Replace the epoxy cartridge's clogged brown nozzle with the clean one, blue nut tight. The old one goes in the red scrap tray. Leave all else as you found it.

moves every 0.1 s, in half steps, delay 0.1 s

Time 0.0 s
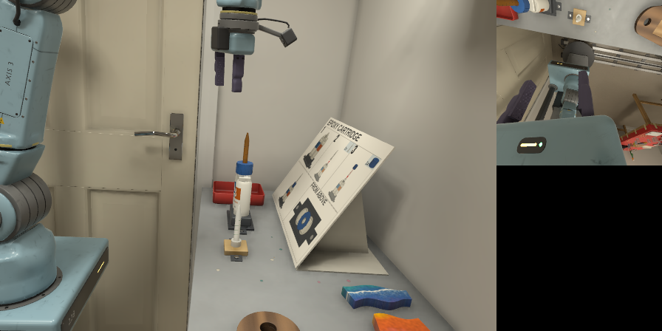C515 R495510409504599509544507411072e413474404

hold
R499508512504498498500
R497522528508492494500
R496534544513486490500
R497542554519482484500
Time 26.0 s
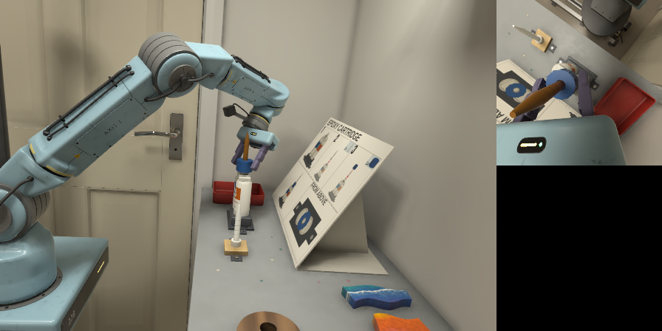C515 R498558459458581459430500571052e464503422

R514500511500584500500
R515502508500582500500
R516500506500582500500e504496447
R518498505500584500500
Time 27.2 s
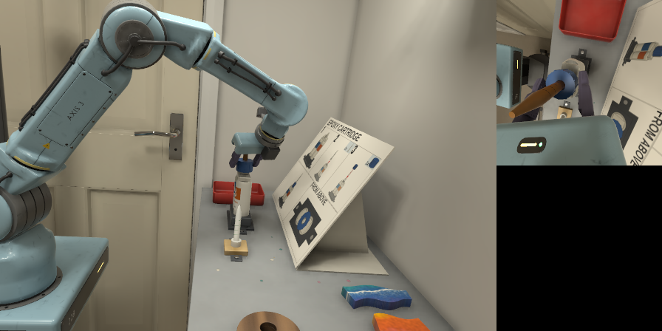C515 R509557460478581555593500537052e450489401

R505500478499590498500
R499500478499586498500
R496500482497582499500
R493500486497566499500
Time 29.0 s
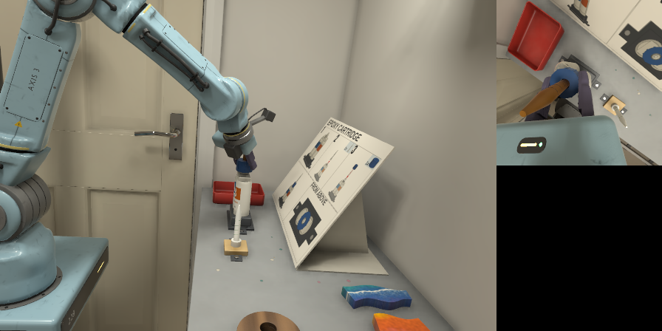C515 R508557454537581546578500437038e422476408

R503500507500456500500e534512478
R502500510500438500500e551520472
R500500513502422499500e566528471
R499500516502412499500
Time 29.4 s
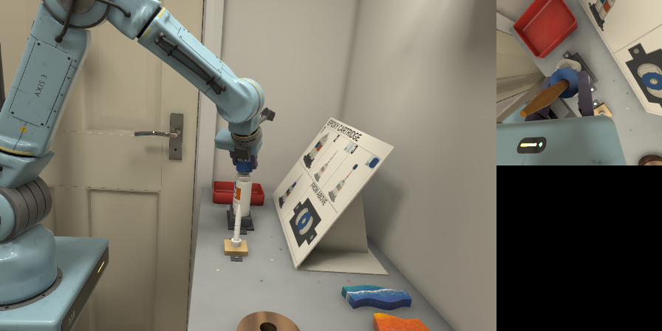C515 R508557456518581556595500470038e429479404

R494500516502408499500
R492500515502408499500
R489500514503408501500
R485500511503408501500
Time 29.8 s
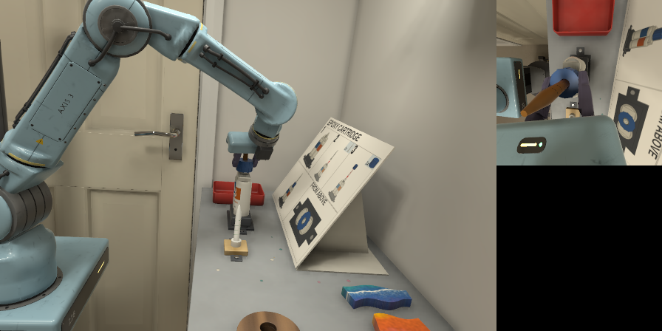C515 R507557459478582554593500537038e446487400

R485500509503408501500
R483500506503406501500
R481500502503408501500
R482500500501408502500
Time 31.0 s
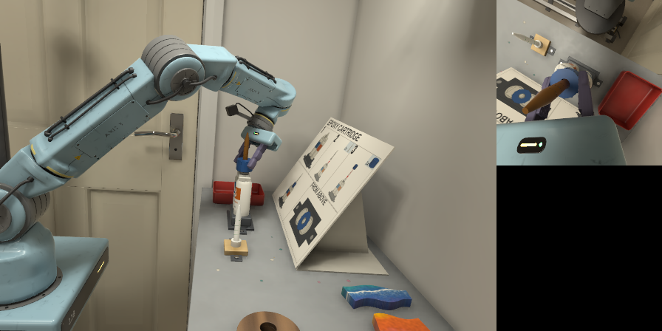C515 R499557458461581457426501568038e464504421

R498500481501406502500e467466487
R502500481501408502500e467466476
R505500482499408503500e464464466
R508500483499408503500e463462458
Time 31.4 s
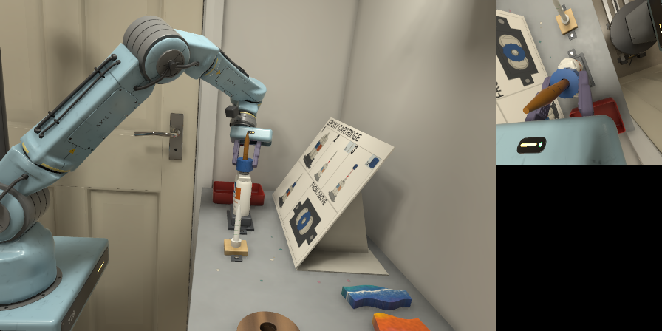C515 R498557454499581441400501504038e457497420

R510500484499408503500e460464448
R511500486499408503500e459466442
R513500490499410503500e459470435
R514498491499408503500e458474429
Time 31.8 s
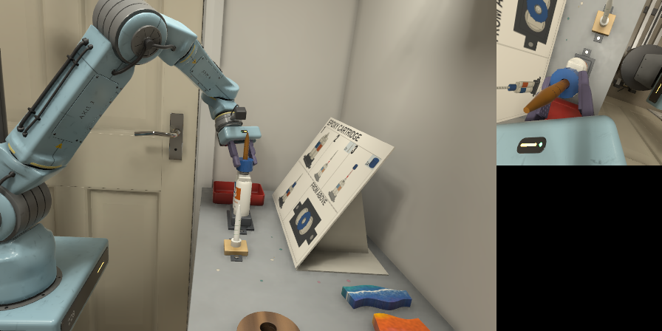C515 R501557451537581454421501439038e448489409

R515496495499414503500e462480429
R513496499501424502500e472488431
R509496500500442500500e483496444
R506496499500460500500
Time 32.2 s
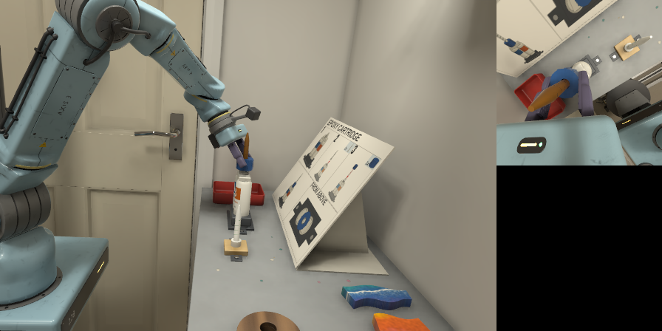C515 R503556450556581482470500405038e441485394

R503498501502478499500
R502500499
hold
hold
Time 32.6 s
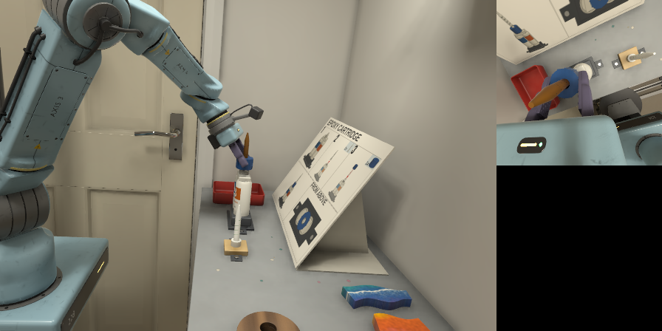C515 R504556450558581490484500401038e439485389

hold
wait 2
R500490500
R500478500
R500462500
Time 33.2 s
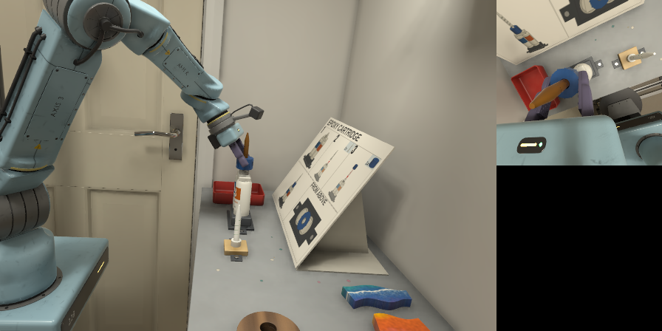C515 R504555450558581490483500401038e439484389

R500448500
R500438500e475488498
R500432500e477488498
R501430497e474488501
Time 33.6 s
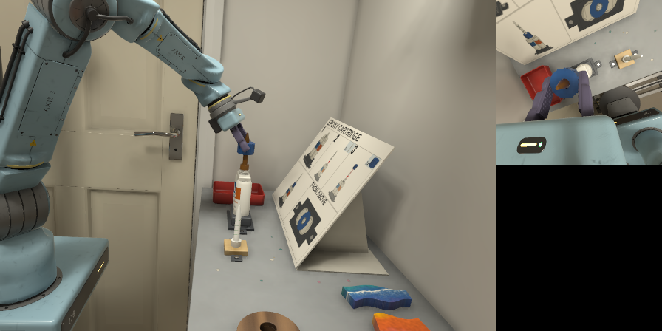C515 R504545451558581490484500401038e434482388

R501430493498502501500
R502442475498504501500
R501456455500504500500
R503484430500506500500
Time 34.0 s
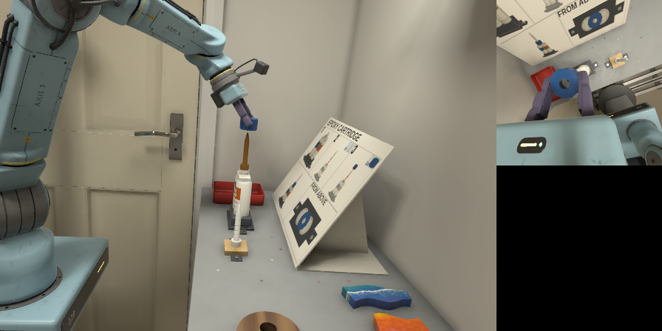C515 R504530448558581489482500402038e427479388

R505510412500508500500e473504446
R504532405500508500500e482510438
R503548403500508500500e485512439
R501558411500510500500e488512446
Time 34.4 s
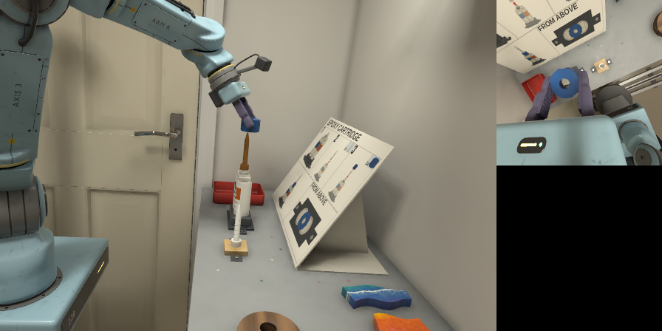C515 R505531430557581487477500403038e421480378

R500564416500510500500e492516451
R502570420500510500500
R503576421500510500500
R502578428500508500500
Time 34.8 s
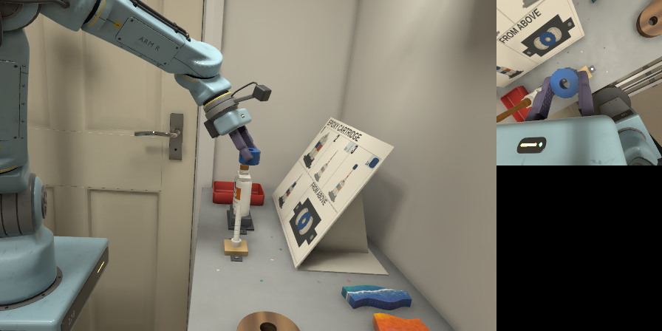C515 R505545411556581482470500405038e419483367

R500580429500508500500
R500584434500508500500e518524463
R500588438500508500500e526530461
R501590446500508500500e534534464
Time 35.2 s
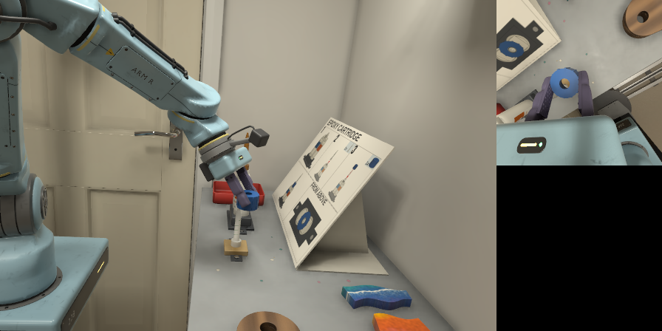C515 R505563396555581479464500407038e421487359

R500590453500506500500e539538464
R500584467500504500500e542538467
R500574480e543538473
R498554492
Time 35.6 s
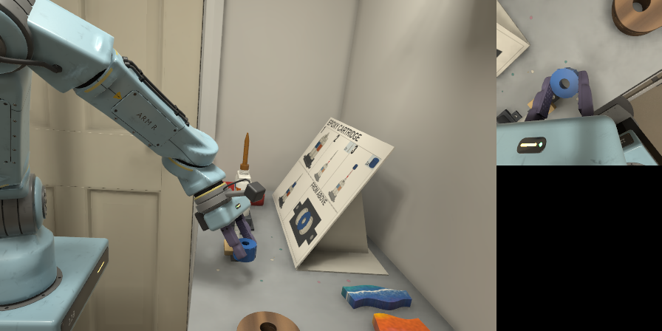C515 R505582385554581476460500408038e429495351

R499536498
R500520500
R500510500
hold
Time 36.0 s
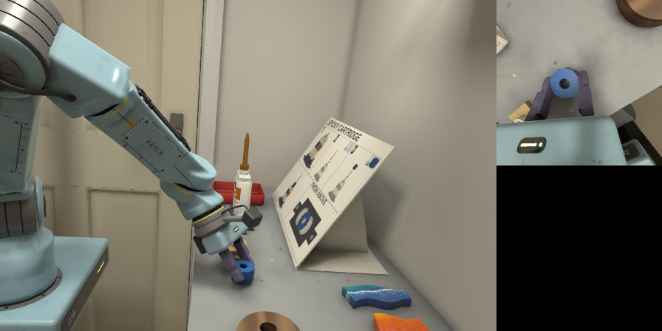C515 R505591384554581476460500409038e435500349

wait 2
R500500500
R500502500
R500506500
R500506500
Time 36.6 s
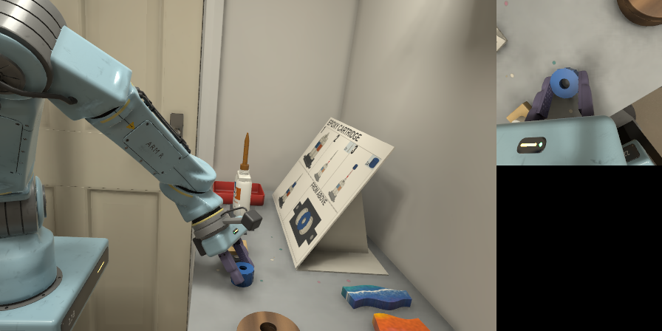C515 R505592384554581476460500409038e436500348

R500500500
hold
hold
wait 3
R500500500500500500514
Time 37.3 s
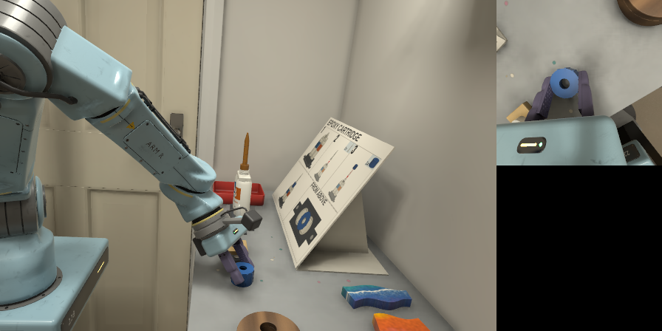C515 R505592384554581476460500409038e436500349

hold
hold
hold
hold
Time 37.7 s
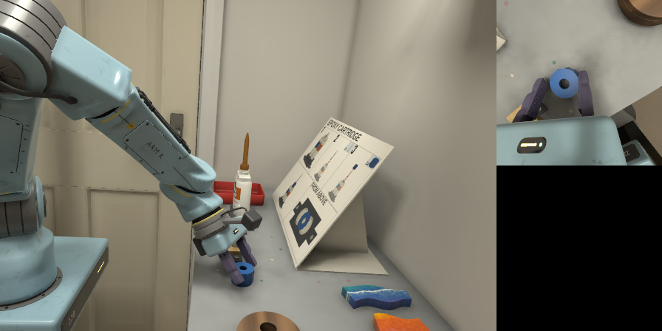C515 R505592384554581476460500409052e436500349

hold
R498494496
R495482494
R490456498
R488432508500500500480e444456522
R488418526500498500500e444454531
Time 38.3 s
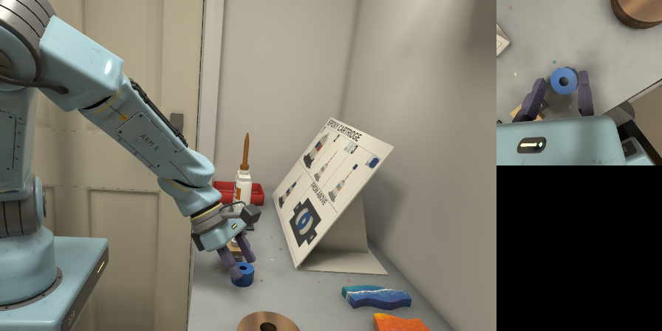C515 R504587384554581476460500409052e431497350

R489416543500494500500e450456539
R490422564500492500500e465462543
R490428578501492502500e479468545
R492438583501492502500e490474544
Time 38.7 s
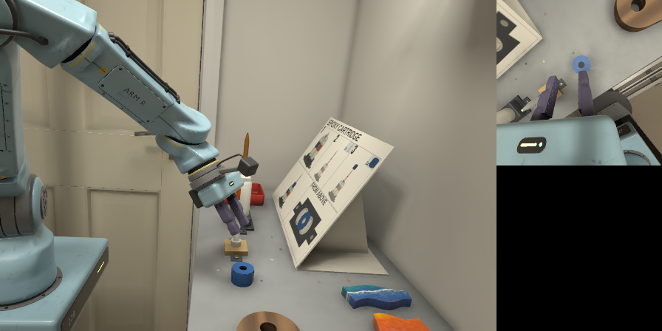C515 R501569393555581478463500407032e420487358

R492442587500490500500e498480543
R491448590500490500500e504484542
R492450592500488500500e507484543
R493452594500488500500e510486546
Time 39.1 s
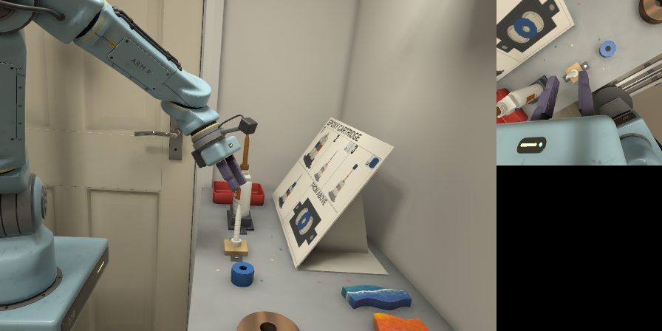C515 R500556412556581482470500405032e419482368

R492454596501490502500e513488551
R494456596501492502500e515490555
R494458596500490500500e517490556
R496464595500492500500e520492557
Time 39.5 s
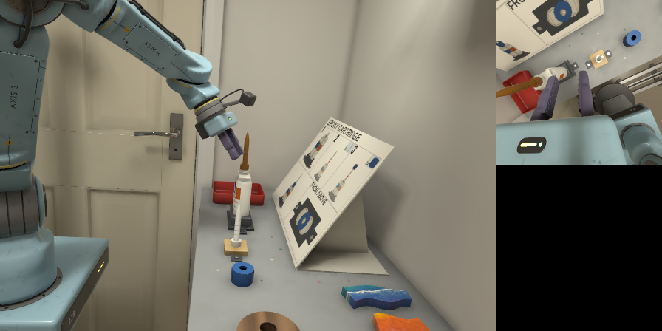C515 R498546433556582487477500403032e422480379

R501474588500492500500e528498555
R515502561e537508538
R526528532500498500500e548516522
R531538514
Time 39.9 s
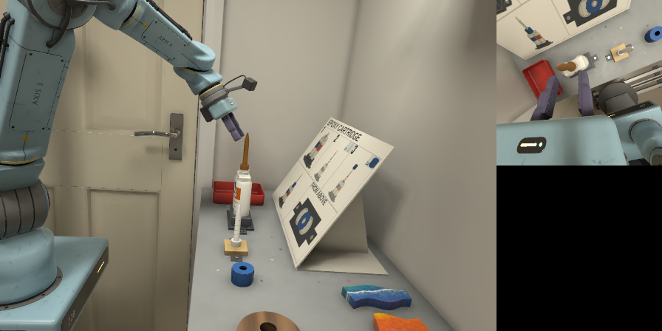C515 R499541451557582490483500402032e428479389

R527534505
R517522503
R508510503
R502502504
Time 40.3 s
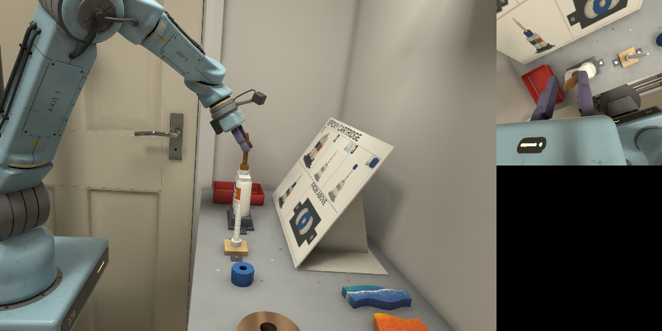C515 R505548453557582490483500401032e436483391

hold
hold
R500500500500500500468
hold
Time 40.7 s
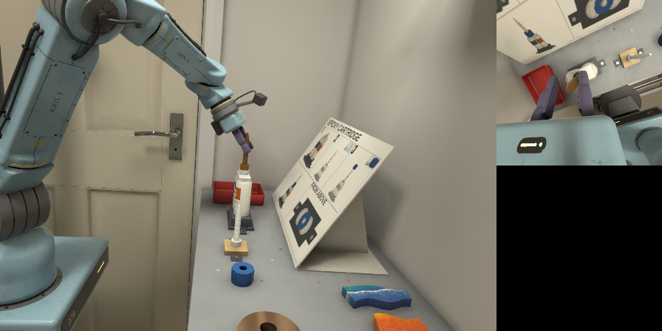C515 R505548453557581490483500401032e437483392

hold
hold
hold
hold
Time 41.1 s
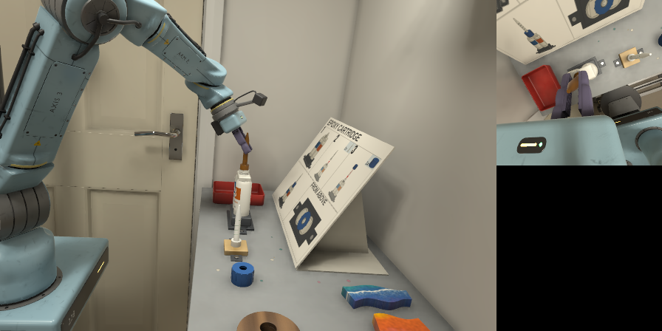C515 R505548454557581490483500401011e437483392

hold
hold
R499490498
R500480500
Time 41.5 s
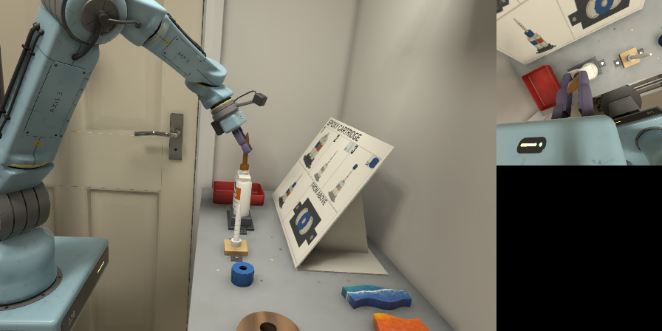C515 R505548454557581490483500401010e437483392

R500464504
R500456513
R497468532
R496494553e525508530
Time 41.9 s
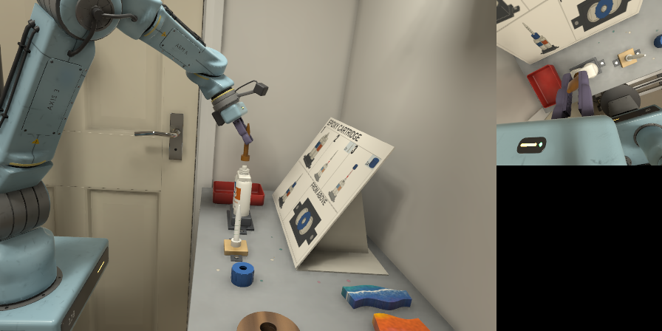C515 R505541455557582490483500401010e434481393

R495524571e544520543
R493544580e552526555
R493558585e556532562
R494566582e556536564
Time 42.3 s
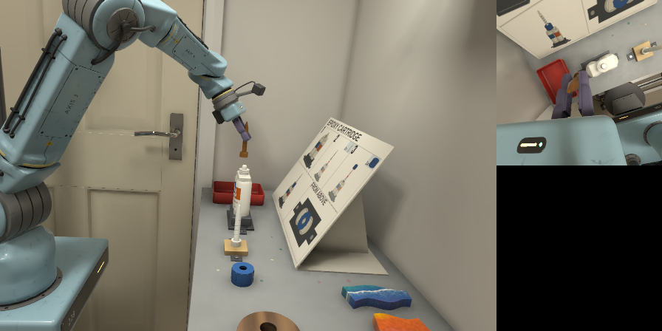C515 R504545469557582490483500402010e442485402

R494570578500498500500e552540564
R493572574e548542564
R493572565e543544559
R495570551
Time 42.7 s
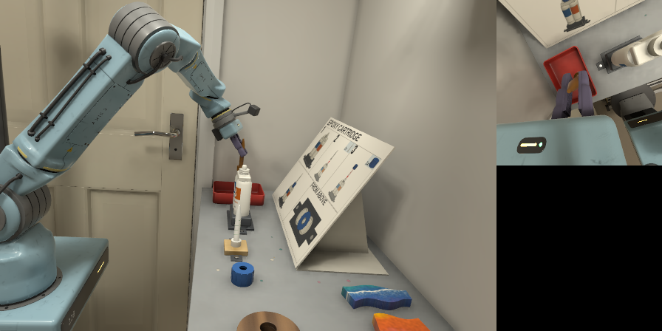C515 R503560486557582490483500401010e454494417

R498552529
R499534512
R499516503
hold
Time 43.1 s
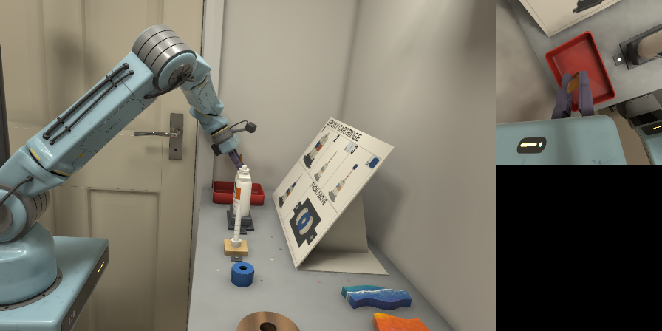C515 R503572494557582490483500401010e460500425

hold
hold
hold
R499510498
R499522498
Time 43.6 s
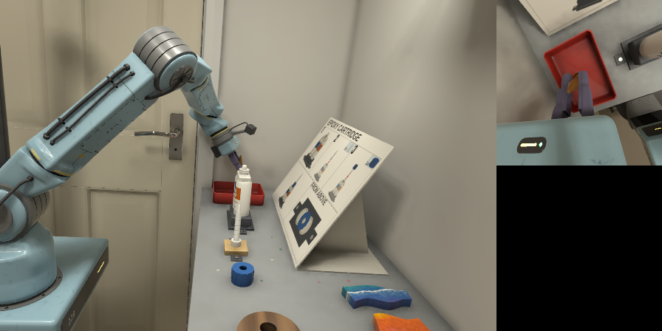C515 R503572494557582490483500401010e460500425

R500536500
R498542501
R498536501e518520505
R500524500
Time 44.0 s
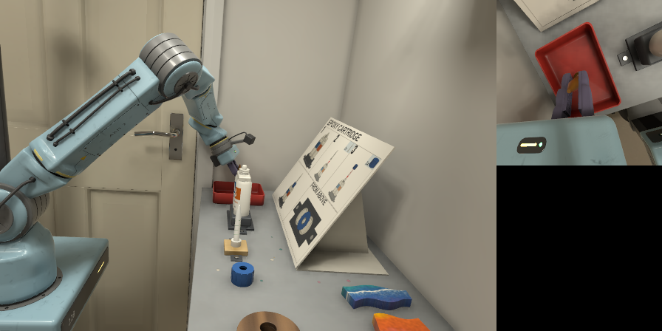C515 R502580494557582490483500401010e462503426

R502516499
R498508501
hold
hold
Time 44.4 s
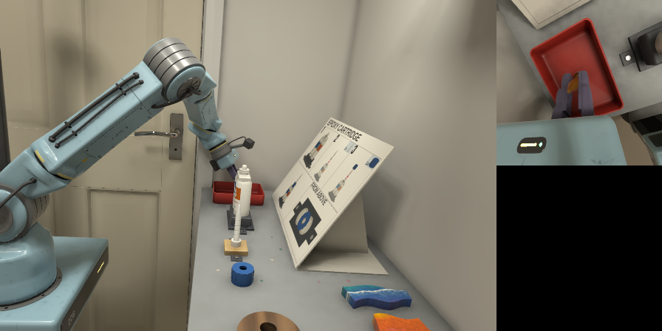C515 R503582493558581490483500401010e464505426

R500500500500500500500
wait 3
R500500500500500500522
hold
hold
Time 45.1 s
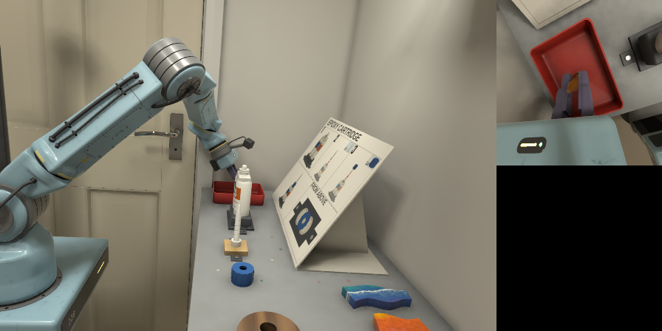C515 R503582493558581490483500401013e464505426

hold
hold
hold
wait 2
R498502496
